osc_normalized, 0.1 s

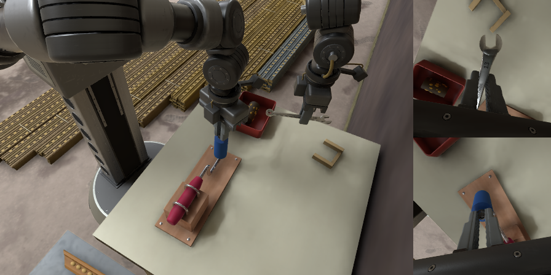R 446 25 132, 0 0 -100, 99 -14 0, 11. L 581 188 151, 0 0 -100, 50 -87 0, 12. Base. Camera 704 -339 682, -40 47 -79, 77 64 0

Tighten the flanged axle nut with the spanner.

[0.000, 0.000, 0.000, 0.000, 0.002, -0.343, 1.00, 0.000, 0.000, 0.000, 0.000, 0.000, 0.000, 1.00, 0.000, 0.000, 0.000]
